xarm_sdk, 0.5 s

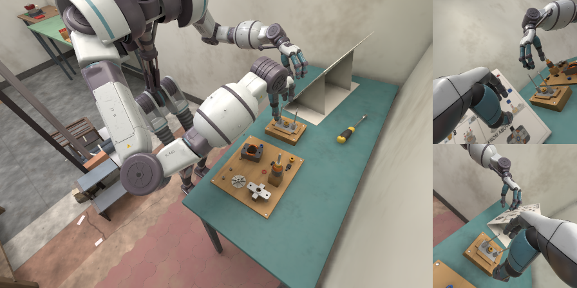R 561 134 984, 16 11 -98, -11 99 9, 90, tips 22 3 153, 33 114 154, 9 112 154. L 498 394 958, 53 -31 -79, -67 41 -61, 40, tips 21 -28 153, 30 -89 155, 6 -89 154. Base. Camera 802 -479 1524, -48 45 -76, 78 62 -12
right.set_servo_cartesian([560.8, 134.2, 983.7, 174.8, 10.0, -174.5])
right.set_gripper_position(643)
right.move_thumb(21.8, 2.6, 153.2)
right.move_index(33.3, 114.1, 154.3)
right.move_middle(8.6, 111.8, 154.2)
left.set_servo_cartesian([498.2, 393.7, 958.3, -142.0, 0.5, -121.2])
left.set_gripper_position(289)
left.move_thumb(21.5, -27.8, 153.2)
left.move_index(29.6, -88.5, 154.7)
left.move_middle(6.0, -88.8, 154.3)
base.move(0.0, 0.0, 0.0)

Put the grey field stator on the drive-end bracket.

right.set_servo_cartesian([534.7, 26.9, 959.2, 174.1, 16.8, -172.0])
right.set_gripper_position(533)
right.move_thumb(21.3, 13.6, 152.9)
right.move_index(33.2, 105.3, 154.4)
right.move_middle(8.6, 104.5, 154.2)
left.set_servo_cartesian([498.2, 393.6, 958.2, -142.1, 0.5, -121.1])
left.set_gripper_position(292)
left.move_thumb(21.6, -27.4, 153.3)
left.move_index(29.6, -88.4, 154.3)
left.move_middle(5.5, -88.7, 154.4)
